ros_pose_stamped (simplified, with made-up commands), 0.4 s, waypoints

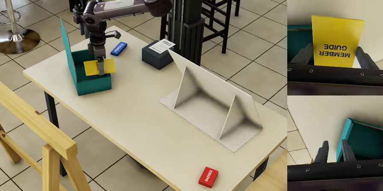R 398 -165 143, 0 0 -100, -1 100 0, 30. L 463 62 116, 0 0 -100, 43 90 0, 95. Base. Camera 1250 1397 1240, -47 -60 -65, -79 61 0
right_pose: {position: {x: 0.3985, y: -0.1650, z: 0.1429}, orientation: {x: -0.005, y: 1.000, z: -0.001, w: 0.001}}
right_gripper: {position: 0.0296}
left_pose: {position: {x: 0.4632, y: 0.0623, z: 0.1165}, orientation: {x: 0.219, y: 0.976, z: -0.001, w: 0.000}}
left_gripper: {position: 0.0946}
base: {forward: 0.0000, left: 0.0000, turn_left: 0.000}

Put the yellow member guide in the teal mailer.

right_pose: {position: {x: 0.3983, y: -0.1657, z: 0.1429}, orientation: {x: -0.005, y: 1.000, z: -0.002, w: 0.001}}
left_pose: {position: {x: 0.4674, y: 0.0058, z: 0.1168}, orientation: {x: 0.171, y: 0.985, z: -0.001, w: 0.000}}
left_gripper: {position: 0.0887}
base: {forward: 0.0000, left: 0.0002, turn_left: 0.000}
